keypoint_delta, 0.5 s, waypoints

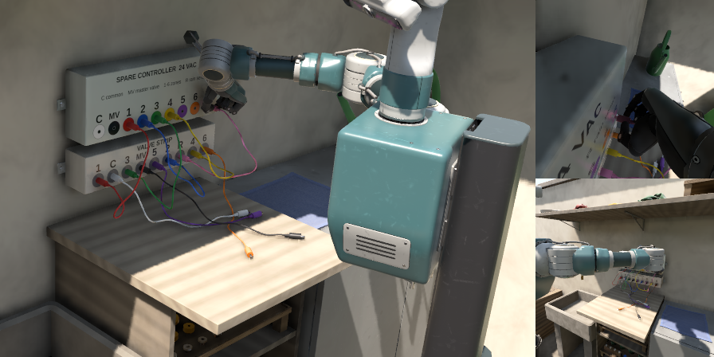R -70 653 1969, -34 88 33, 68 -1 73, 1, tips 16 36 105, 19 59 108, 7 46 63, -10 44 56, -22 42 50. Base. Camera 864, 3 38 92, 100 -9 0

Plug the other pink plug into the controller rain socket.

R491500505502500504496500497t505520487i504480486m500500499r500500500l500500500 B500500500
